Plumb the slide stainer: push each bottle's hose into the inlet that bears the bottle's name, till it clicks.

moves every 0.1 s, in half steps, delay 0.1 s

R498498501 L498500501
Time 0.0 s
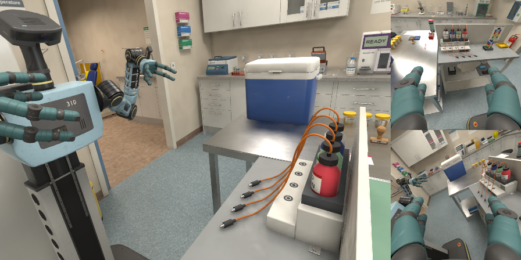C521 R439518340556529578567541438112t519434631i519566631m481566631r481434631e357552322 L459533504564545438432496427112t519566631i519434631m481434631r481566631e396579548

R498496501 L498496501
R498486501e500486500 L498486501e500486500
R496472502e500472500 L498472501e500472500
R496454502e500456500 L496456502e500456500
R496440502e503446501 L496442502e503444503
R496430502e504438500 L496430502e507434506
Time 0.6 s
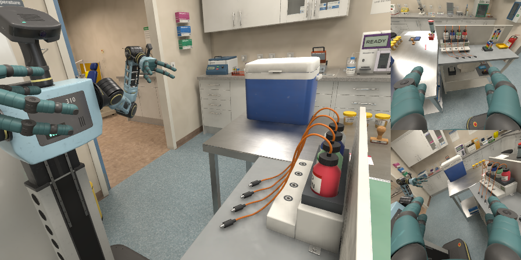C521 R439513340555529578567541438112t519434631i519566631m481566631r481434631e357546322 L459528504564545438432496427112t519566631i519434631m481434631r481566631e396573548

R498430501e504436500 L498430501e505432506
R498438501e502440499 L498438501e501438502
R498444501e500444500 L498442501e500444500
R498444501e500444500 L498444501e499446498
R496440502e500442500 L498440501e500442500
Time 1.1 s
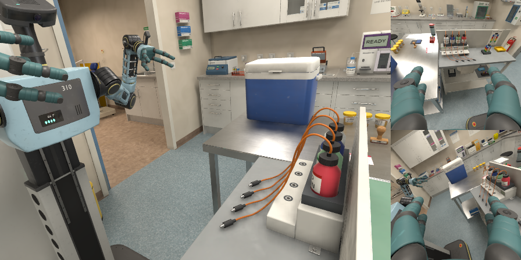C521 R439500340555529578567541438112t519434631i519566631m481566631r481434631e357534322 L459515504564545438432496427112t519566631i519434631m481434631r481566631e397561549

R496440502e500442500 L498442501e499442498
R496438502e500440500 L496438502e500440500
R498440501e500440500 L496440502e500442500
R498442501e500442500 L496440502e500442500
R498442501e500442500 L498442501e497442499
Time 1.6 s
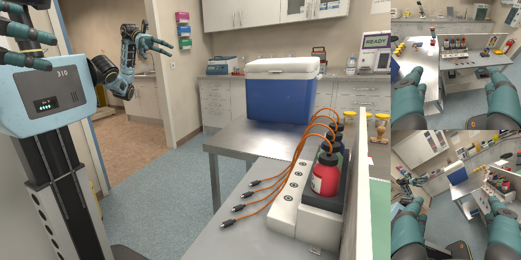C521 R439488340555529578567541438112t519434631i519566631m481566631r481434631e357522322 L459504504564545438432496427112t519566631i519434631m481434631r481566631e397549549

R498448501e496446500 L498448501e494448496
R496458502e494454501 L498460501e492458493
R496474502
L496488500
hold
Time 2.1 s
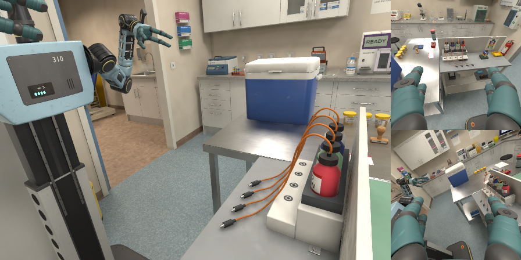C521 R439480340555529578567541438112t519434631i519566631m481566631r481434631e357514322 L459495504564545438432496427112t519566631i519434631m481434631r481566631e396541548

L498496501
hold
hold
hold
hold
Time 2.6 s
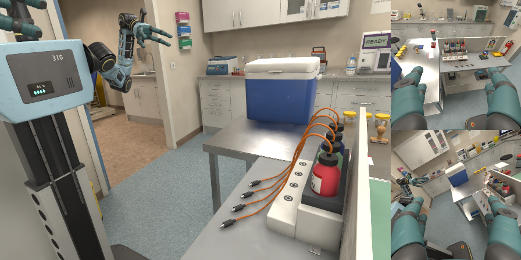C521 R439480340555529578567541438112t519434631i519566631m481566631r481434631e357514322 L459495504564545438432496427112t519566631i519434631m481434631r481566631e396541548

B503504495
B510512484
B518522471
B525531460
B531538450
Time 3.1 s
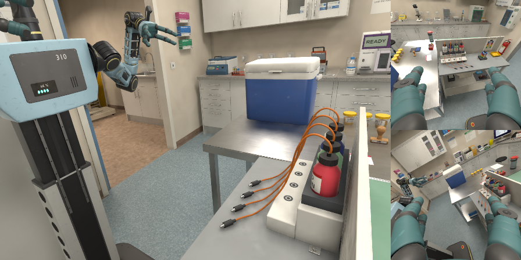C521 R439479337562528573562540432112t519434631i519566631m481566631r481434631e357514326 L472494499559544433426497432112t519566631i519434631m481434631r481566631e414541548

B537544442
B540547438
B541548436
B541546437
B538544440
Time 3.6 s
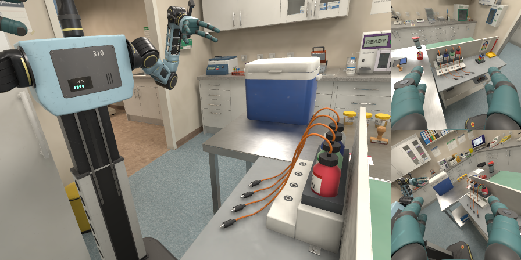C521 R445480330577529557544541420112t519434631i519566631m481566631r481434631e361514338 L514495479542545421413496452112t519566631i519434631m481434631r481566631e468541540

B534540447
B528533456
B521525466
B512516478
R486498501 B505507491
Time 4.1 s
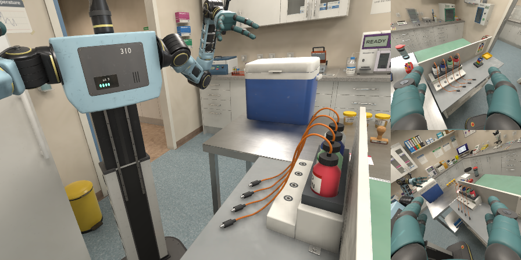C521 R447480323585529545531541414112t519434631i519566631m481566631r481434631e364514345 L539495460529545415406496466112t519566631i519434631m481434631r481566631e501541529

hold
hold
hold
hold
hold
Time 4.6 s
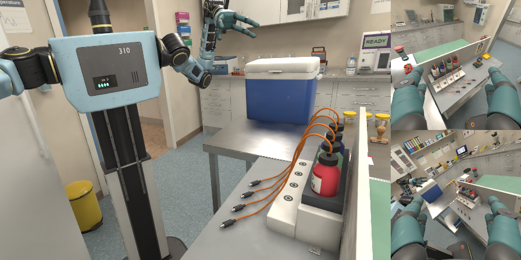C521 R445480323585529545531541414112t519434631i519566631m481566631r481434631e365514345 L537495460529545415406496466112t519566631i519434631m481434631r481566631e501541528

hold
hold
hold
hold
hold
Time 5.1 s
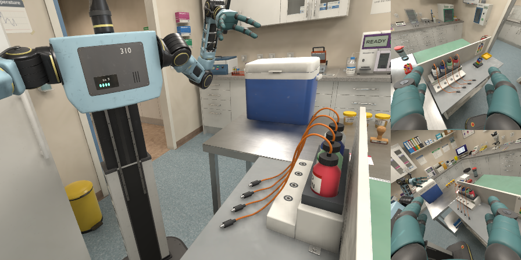C521 R446480323585529545531541414112t519434631i519566631m481566631r481434631e364514345 L537495460529545415406496466112t519566631i519434631m481434631r481566631e501541528

hold
hold
hold
L499502492499504502500t500488500i500512500m500512500r500488500
L501506476498508506500
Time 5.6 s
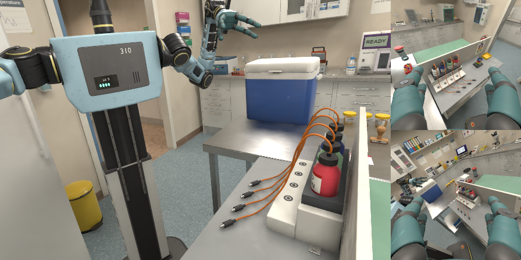C521 R446480323585529545531541414112t519434631i519566631m481566631r481434631e365514345 L538495460529545415406496466112t519564631i519436631m481436631r481564631e501541528

L506514451498514512500t500489500i500511500m500511500r500489500
L511522427498520519500t500489499i500510499m500510499r500490499
L516536406495526526500t500489500i500511500m500511500r500489500
L517552391494526533500t500489500i500511500m500511500r500489500e534480496
L518572390493522538500t500488500i500512500m500512500r500488500e527484495
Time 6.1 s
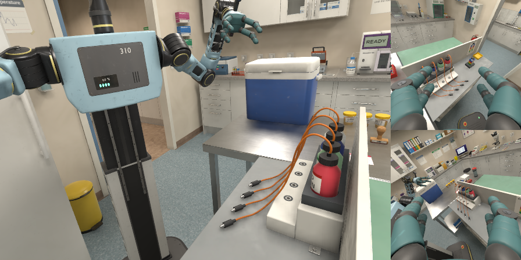C521 R446480323585529545531541414112t519434631i519566631m481566631r481434631e365514345 L540501445510546412404482480075t519545631i519453631m481453631r481547631e506537529

L516588393495516542500t500488500i500512500m500512500r500488500e521488496
L512604405496510543500t500488500i500511500m500511500r500489500e510492500
L505616417498502544500t500488500i500512500m500512500r500488500e502496501
L499628433502496542500t500488500i500512500m500512500r500488500e489498507
L494636449505490539500t500493500i500512500m500512500r500488500
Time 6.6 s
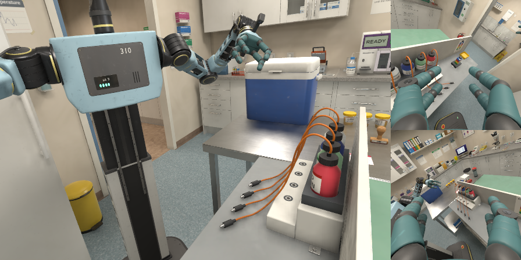C521 R446480323585529544531541414112t519434631i519566631m481566631r481434631e364514345 L542521426491543410412454487041t519527631i519469631m481469631r481531631e508536528

L489642466509486537500t500495500i500506500m500506500r500494500e477476523
L485644480511482537500t500497500i500506500m500506500r500494500e482448532
L483636492512482533500t500494499i500507498m500507498r500493498e491432534
L484620500513482528500t500484494i500524491m500524491r500476491e500436526
L489594504512484520500t500493498i500510497m500510497r500490497
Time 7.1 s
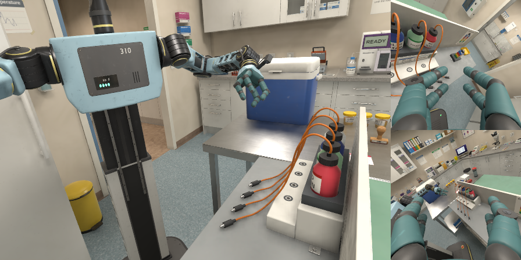C521 R446480323585529545531541414112t519434631i519566631m481566631r481434631e364514345 L540548421489546412428436475018t519517630i519483630m481483630r481517630e505528534

L492568504509488515500t500504501i500497501m500497501r500503501e509464507
L495540503i500489504m500489504r500511504
hold
hold
L498502503
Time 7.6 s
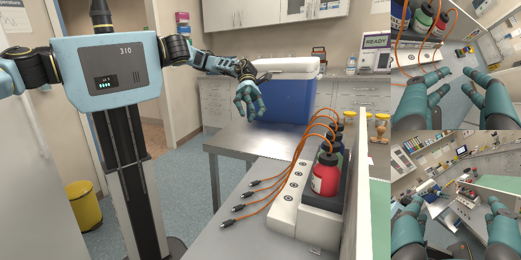C521 R446480323585529545531541414112t519434631i519566631m481566631r481434631e364514345 L539557421490549413433432469024t519520631i519481631m481481631r481519631e506523535

hold
hold
hold
hold
L498498503
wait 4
L498496496
L498492480496498502500e522486495
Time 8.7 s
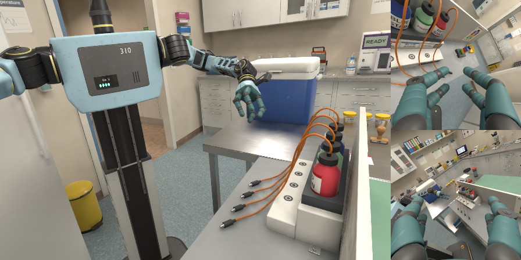C521 R446480323585529545531541414112t519434631i519566631m481566631r481434631e364514345 L539557421490549413433432469024t519521631i519480631m481480631r481520631e506523535

L495488458489494504500e544472486
L492486433481490508500e567456477
L487490413477484513500e587448461
L484502401475478519500e603448441
L478518399479470524500
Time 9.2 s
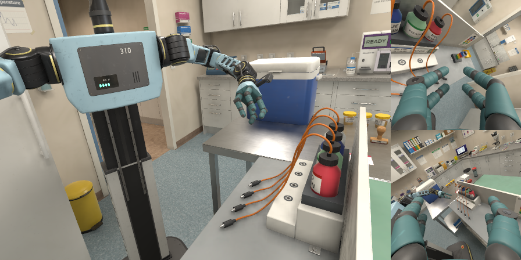C521 R446480323585529544531541414112t519434631i519566631m481566631r481434631e364514345 L538555410493540409439426472024t519521631i519480631m481480631r481520631e519515529

L476540407485464526500
L471562424493458525500
L467580446501456524500
L465590467509456520500
L466588485514460514500
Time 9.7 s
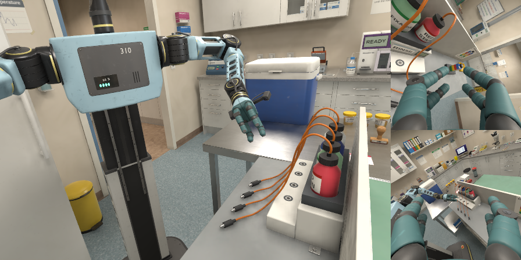C521 R446480323585529544531541414112t519434631i519566631m481566631r481434631e364514345 L533564393510533406460415466024t519521631i519480631m481480631r481520631e539510509

L470576499515468510500
L477554507512478504500
L485530506
hold
hold
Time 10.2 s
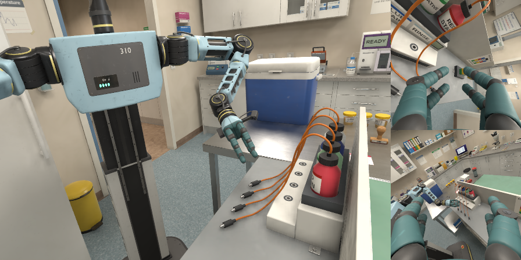C521 R446480323585529545531541414112t519434631i519566631m481566631r481434631e364514345 L529576392524541412472416453025t519521631i519480631m481480631r481520631e544512498

hold
hold
L500502503503498502500
L501504506509498505500
L504510508515494510500
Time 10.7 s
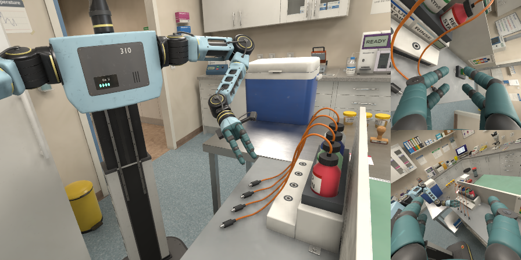C521 R446480323585529545531541414112t519434631i519566631m481566631r481434631e364514345 L529577392525543413473417451025t519521631i519480631m481480631r481520631e544512498

L505514509523490513500
L507520511530488516500e501500496
L507522513536486519500
L507526513541484522500
L506526515543484524500
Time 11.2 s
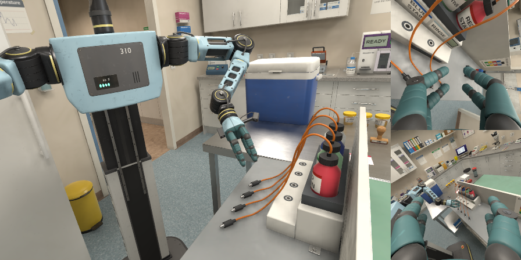C521 R446480323585529545531541414112t519434631i519566631m481566631r481434631e364514345 L531582394526562426486426434025t519521631i519480631m481480631r481520631e545511497

L507528513541482525500
L509528515543482524500
L506528515543482524500
L508528516544484525500
L509528515544484525500
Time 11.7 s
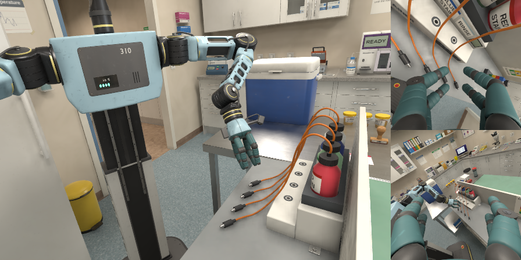C521 R446480323585529545531541414112t519434631i519566631m481566631r481434631e364514345 L533588397521584450506448415025t519521631i519480631m481480631r481520631e547510490

L509528515543482524500
L509528515543482524500
L509528515543482524500
L510528513543482524500
L508530512540484524500e504496434
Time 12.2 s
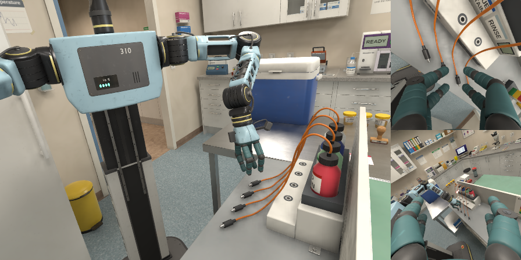C521 R446480323585529544531541414112t519434631i519566631m481566631r481434631e364514345 L535595401510597479523478405025t519521631i519480631m481480631r481520631e549509479

L508532509535486520500
L508536506528488517500
L508538506521492512500
L508536503512494507500
L506530502
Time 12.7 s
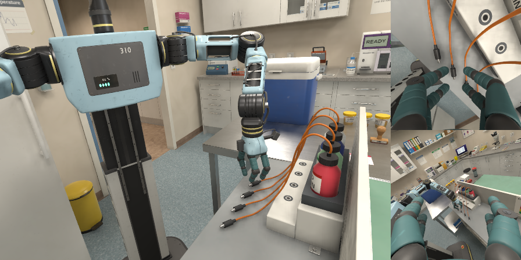C521 R446480323585529545531541414112t519434631i519566631m481566631r481434631e364514345 L536602402500600499532499405025t519521631i519480631m481480631r481520631e549510469

L504522501
hold
L499506502500500500500
L499502502
hold
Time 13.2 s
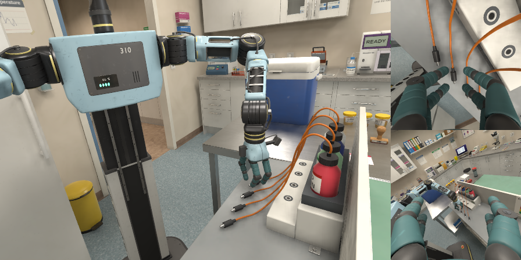C521 R446480323585529545531541414112t519434631i519566631m481566631r481434631e364514345 L537605402499600500532500405025t519521631i519480631m481480631r481520631e548511468

hold
L498506503501498498500
L496514505501494498500
L494526508502490497500
L493538509501488496500
L493548509502488494500
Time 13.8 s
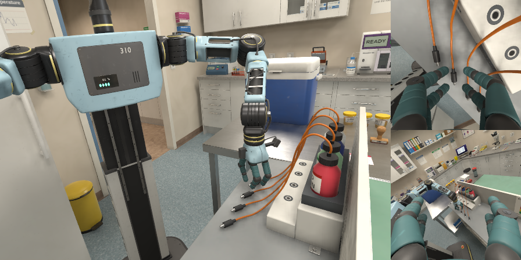C521 R446480323585529545531541414112t519434631i519566631m481566631r481434631e364514345 L536608403500600501535501406025t519521631i519480631m481480631r481520631e548513466

L494552508501488496500
L495546506501492496500
L496536505500494497500
L499524504
L499516504
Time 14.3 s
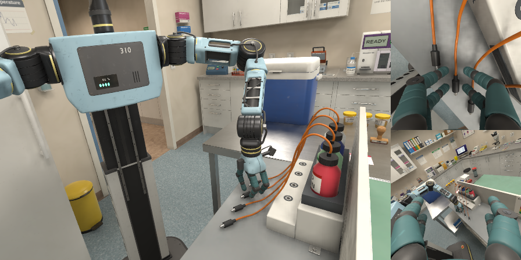C521 R446480323585529545531541414112t519434631i519566631m481566631r481434631e364514345 L536617404503600502541500409025t519521631i519480631m481480631r481520631e547517463

hold
hold
hold
hold
L500504500t500496500i500504500m500504500r500496500
L500506500
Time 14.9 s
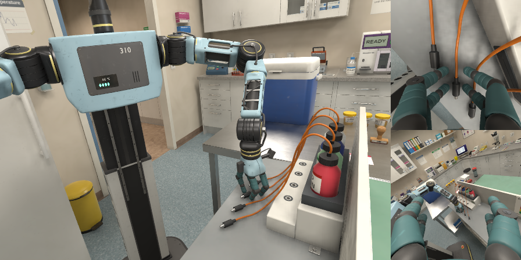C521 R446480323585529545531541414112t519434631i519566631m481566631r481434631e364514345 L536618404503600502542500409024t519520631i519480631m481480631r481520631e547517463

L499508502t500496500i500504500
Lt500496500i500504500m500504500r500496500e499500489
Lt500496500i500504500r500496500
Lt500496500i500504500
Lt500496500i500504500m500503500r500496500
